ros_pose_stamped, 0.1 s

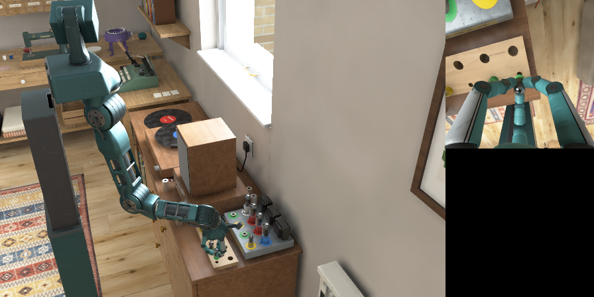R 395 -166 64, 0 0 -100, -73 -68 0, 14, tips 0 -15 152, 13 8 152, -14 8 151. Base. Camera -38 -1359 1295, 31 79 -52, 92 -38 -2
pose: {position: {x: 0.3951, y: -0.1664, z: 0.0643}, orientation: {x: -0.917, y: 0.400, z: -0.002, w: 0.001}}
gripper: {position: 0.0142}
thumb: {thumb_x: 0.0000, thumb_y: -0.0155, thumb_z: 0.1517}
index: {index_x: 0.0130, index_y: 0.0075, index_z: 0.1519}
middle: {middle_x: -0.0136, middle_y: 0.0078, middle_z: 0.1514}
base: {forward: 0.0000, left: 0.0000, turn_left: 0.000}

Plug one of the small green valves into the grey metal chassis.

pose: {position: {x: 0.3996, y: -0.1638, z: 0.0666}, orientation: {x: -0.918, y: 0.396, z: -0.001, w: 0.001}}
gripper: {position: 0.0003}
thumb: {thumb_x: 0.0000, thumb_y: 0.0048, thumb_z: 0.1404}
index: {index_x: -0.0126, index_y: -0.0077, index_z: 0.1340}
middle: {middle_x: 0.0100, middle_y: -0.0059, middle_z: 0.1358}
